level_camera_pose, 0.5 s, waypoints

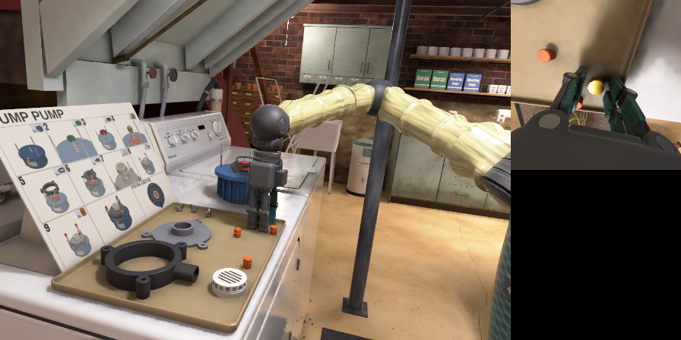R 39 318 793, 0 100 0, 38 0 93, 39. Camera 342, 2 24 97, 100 -7 0
R510580448500600500538500593039

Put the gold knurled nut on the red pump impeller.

R510580448500600500538500593010
